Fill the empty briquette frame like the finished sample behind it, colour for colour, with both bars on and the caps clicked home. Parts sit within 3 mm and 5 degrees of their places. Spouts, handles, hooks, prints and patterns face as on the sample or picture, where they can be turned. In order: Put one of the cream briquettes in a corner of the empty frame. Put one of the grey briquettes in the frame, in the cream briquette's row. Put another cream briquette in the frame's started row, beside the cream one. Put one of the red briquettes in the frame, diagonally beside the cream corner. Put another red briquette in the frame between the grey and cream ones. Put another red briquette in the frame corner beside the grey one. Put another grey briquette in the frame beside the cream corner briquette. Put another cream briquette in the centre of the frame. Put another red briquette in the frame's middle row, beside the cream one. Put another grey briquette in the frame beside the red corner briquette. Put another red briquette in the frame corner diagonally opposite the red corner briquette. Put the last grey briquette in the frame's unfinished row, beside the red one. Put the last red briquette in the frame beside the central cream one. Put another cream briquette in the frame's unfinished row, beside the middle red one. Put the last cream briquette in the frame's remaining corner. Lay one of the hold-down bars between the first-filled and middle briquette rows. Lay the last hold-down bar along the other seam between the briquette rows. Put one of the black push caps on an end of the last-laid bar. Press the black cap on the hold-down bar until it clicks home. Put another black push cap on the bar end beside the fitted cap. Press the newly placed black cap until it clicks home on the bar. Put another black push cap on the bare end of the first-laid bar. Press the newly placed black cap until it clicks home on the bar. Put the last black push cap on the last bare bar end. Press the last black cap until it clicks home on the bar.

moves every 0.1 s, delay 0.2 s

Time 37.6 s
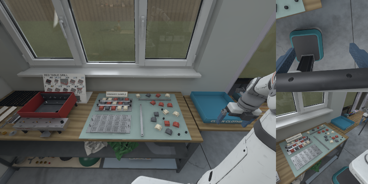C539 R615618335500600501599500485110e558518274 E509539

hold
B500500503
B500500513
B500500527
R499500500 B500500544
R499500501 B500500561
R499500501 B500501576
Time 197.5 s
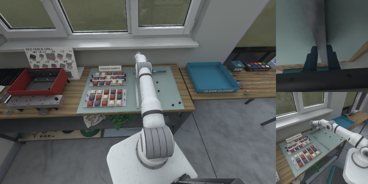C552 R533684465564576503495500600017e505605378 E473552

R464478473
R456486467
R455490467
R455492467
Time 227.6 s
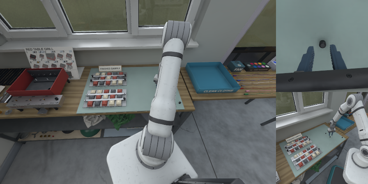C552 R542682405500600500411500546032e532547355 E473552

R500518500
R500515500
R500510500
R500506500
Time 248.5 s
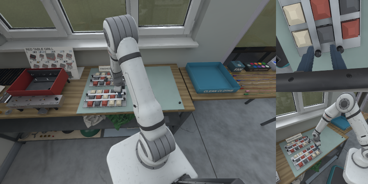C552 R466675383499600500513500599032e487537341 E473552

R558498494500519499500
R558499494500520499500
R558500495500520499500
R558501494500520500500
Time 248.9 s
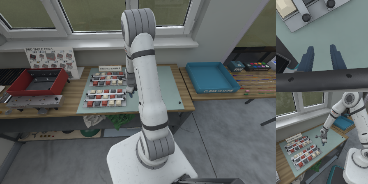C552 R490675381499600500540500592032e501533341 E473552

R557501494499520500500
R557501495500520499500
R558501495500520499500
R558502495500520499500
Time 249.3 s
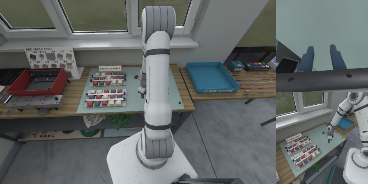C552 R511675379499600500562501579032e512532342 E473552

R558503494499520499500
R558504495500520499500
R558504495500519499500
R558505495500520500500
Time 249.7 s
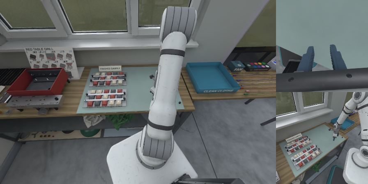C552 R535676377500600500582501558032e527532341 E473552

R557506495500520500500
R557506495500520499500
R556506495499519499500
R551505495499517499500
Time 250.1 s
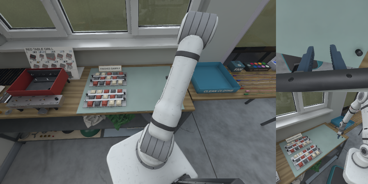C552 R562679375499600500596501529032e546536339 E473552

R544505496500515499500
R531503497500511499500
R519502498500507500500
R508501500
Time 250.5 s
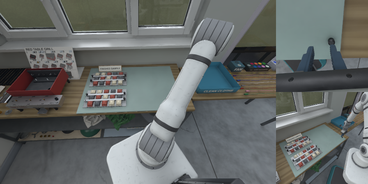C552 R580681373500600500600500508032e556540338 E473552

hold
hold
hold
hold
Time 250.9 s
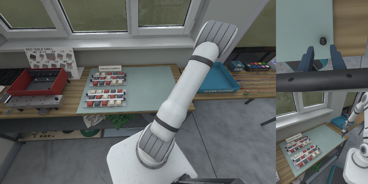C552 R582681373499600500600501505032e558541337 E473552

R501503501
R502507503
R503514503
R502518502
R500518500
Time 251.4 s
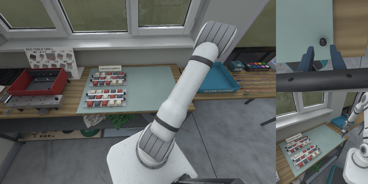C552 R583682374500600500600500505032e558542338 E473552

R499515500
R500510500
R500506500
hold
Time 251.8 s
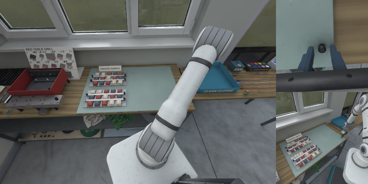C552 R583690374499600500600501505032e561548342 E473552

R500501500
R500500500500500499477
hold
hold
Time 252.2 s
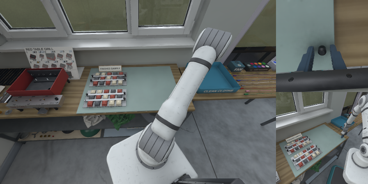C552 R583691374500600500600500505032e561548343 E473552

hold
hold
hold
hold
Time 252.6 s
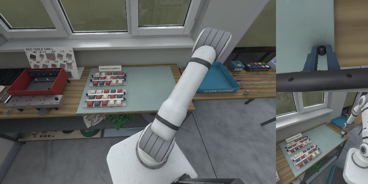C552 R583691374500600500600500505016e561548343 E473552

hold
R500495500
R499488500
R493477500
R483471500500501500500
R466474501500502500500
R452483501
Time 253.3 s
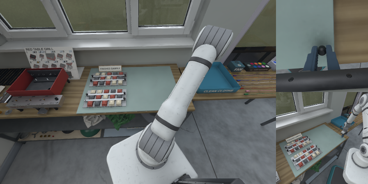C552 R581684374500600500600500505016e556542339 E473552

R444491501500502501500
R442494501500502501500
R442495500500502501500
R441496500500502500500
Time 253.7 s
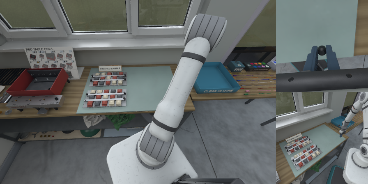C552 R565678375501600500600499503016e547536339 E473552

R442496501500503500500
R442496501
R442495502500502501500
R441495501500502501500
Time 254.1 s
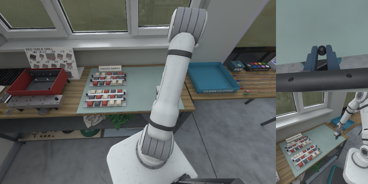C552 R538676375501600500600499499016e528532340 E473552

R441496501500503501500
R442496501
R442496502500502501500
R442496502500502501500
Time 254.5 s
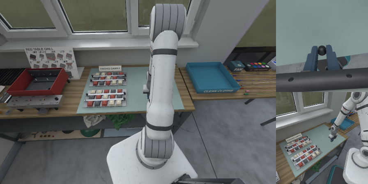C552 R513675375500600500600500496016e512530339 E473552

R441497502500503500500
R441498502
R441498502500502501500
R442498501500502501500
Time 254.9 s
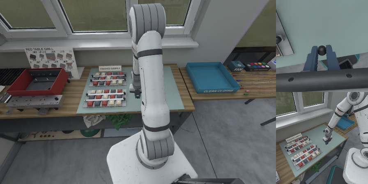C552 R489673375501600500600499493016e498531337 E473552

R442498502500503501500
R441499501
R441500502500502501500
R442501502500502501500
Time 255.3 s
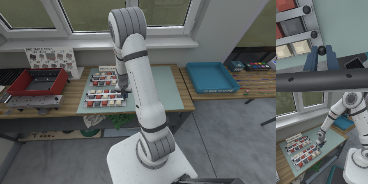C552 R468672375500600500599500490016e488532336 E473552

R442501502500503500500
R442502501
R441502501500502501500
R442503501500502501500
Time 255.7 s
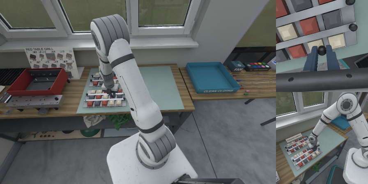C552 R444673375500600499599500487016e475537334 E473552

R442503501500503501500
R442504501
R442504501500502500500
R443504501501502500500
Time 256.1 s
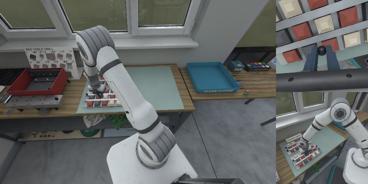C552 R417674375500600499599500483016e459547333 E473552

R448504501501502501500
R456504501500502501500
R470503501
R481502500
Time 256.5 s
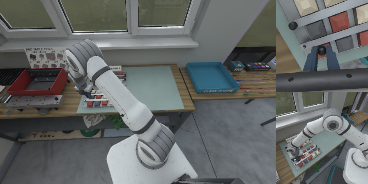C552 R397675375500600500598500481016e451555332 E473552

R491500500
hold
hold
hold
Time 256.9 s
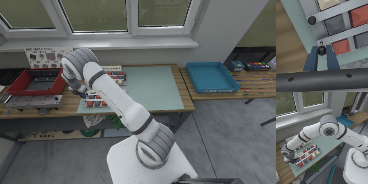C552 R387676375500600499598500480016e446561332 E473552

R501503500
R500508500
R500514499
R500516499
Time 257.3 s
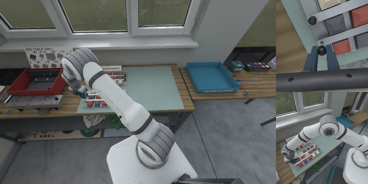C552 R387677375500600499598500480016e446561332 E473552

R500515500
R500512500
R500508500
R501505500
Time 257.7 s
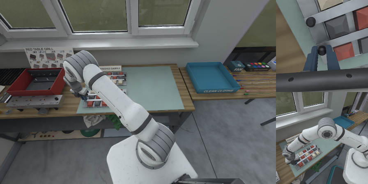C552 R387684375500600499598500480016e444565333 E473552

R500502500
hold
hold
R500501500500500500510
R500500500500500500508
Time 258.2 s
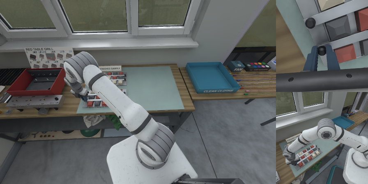C552 R387685375500600499598500480016e444566334 E473552

R500498500
R501495500
R501493499
R500492499501500500500
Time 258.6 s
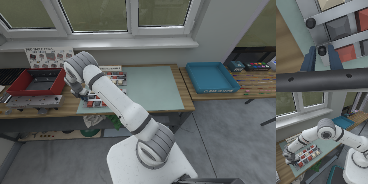C552 R387684375500600499598500480024e444565333 E473552

R499492500
R500493500500500500476
R500495500
R500497500
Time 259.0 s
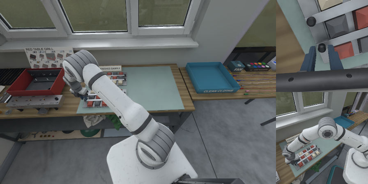C552 R387681375500600500598500480024e444564333 E473552

hold
R500501500
R500503500
R500506500
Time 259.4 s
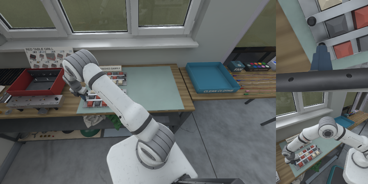C552 R387681375500600500598500480000e445563333 E473552

R500507500
R501509500
R501512500
R501515500
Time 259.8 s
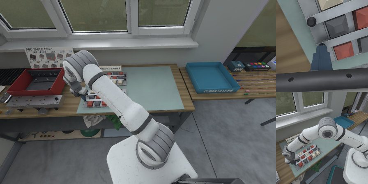C552 R387682376499600500598501480000e444564333 E473552

R501517499
R500517500
hold
hold
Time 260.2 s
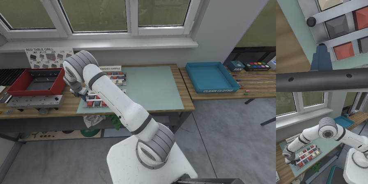C552 R386682376499600500598501480000e443564334 E473552

R500512500
R500506500
R500493500
R502478500500500500540
R507461500501500500540
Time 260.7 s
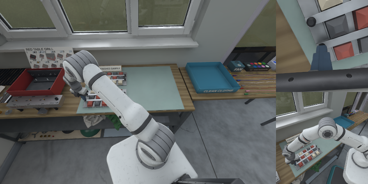C552 R387681375500600500598500480000e445563333 E473552

R514453500501500500540
R522453501500500500540
R529457501499500500540
R531465501499500500540
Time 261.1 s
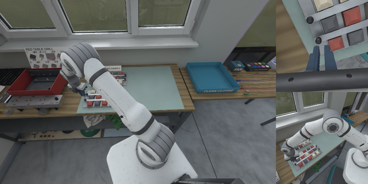C552 R393664376500600501598501480018e452551329 E473552

R527474501500500499540
R519483501500500499540
R512490501500500499540
R506495500500501500540
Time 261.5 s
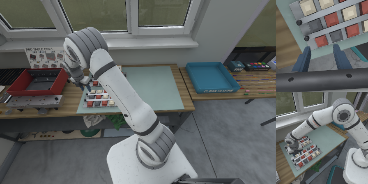C552 R403653376500600500598500480054e461540327 E473552

R502499500500501500540
R500500500500500500538
hold
hold
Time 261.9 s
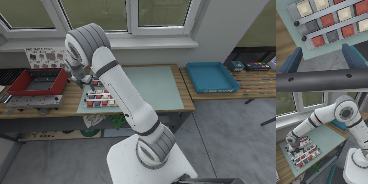C552 R405651376500600500598500479090e462539326 E473552

hold
hold
hold
hold
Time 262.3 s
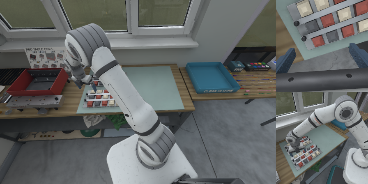C552 R405651376500600500598500479110e462539326 E473552

hold
hold
hold
hold
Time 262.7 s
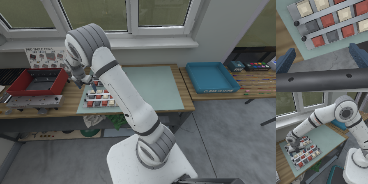C552 R405651376500600500598500479110e462539326 E473552

hold
hold
hold
hold
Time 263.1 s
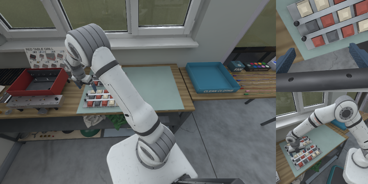C552 R405651376500600500598500479110e462539326 E473552

done
